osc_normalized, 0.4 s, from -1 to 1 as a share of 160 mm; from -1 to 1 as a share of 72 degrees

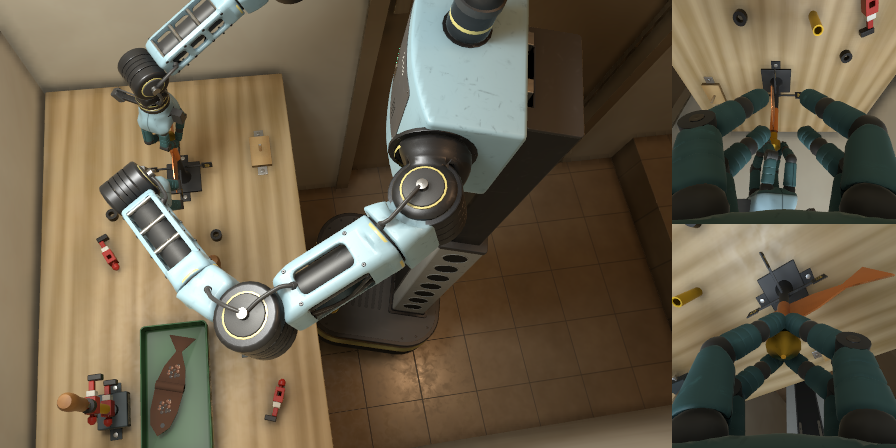R 556 -8 203, 0 0 -100, -19 -98 0, 0, tips 20 -5 129, 19 7 130, -19 8 130, -19 -8 130. L 530 155 258, 10 -33 -94, 96 28 0, 24, tips 19 20 131, 19 -20 131, -19 -20 131, -19 20 131. Base. Camera 208 555 1300, -2 -36 -93, -99 -13 8

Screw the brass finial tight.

[-0.004, -0.003, -0.001, -0.001, -0.001, -0.669, 0.99, 0.000, 0.000, 0.000, 0.000, 0.000, 0.000, 0.000, 0.000, 0.000, 0.000, 0.000, 0.000, -0.001, -0.002, 0.001, 0.000, 0.000, 0.000, 0.56, 0.000, 0.000, 0.000, 0.000, 0.000, 0.000, 0.000, 0.000, 0.000, 0.000, 0.000, 0.000, 0.000, 0.000, 0.000]
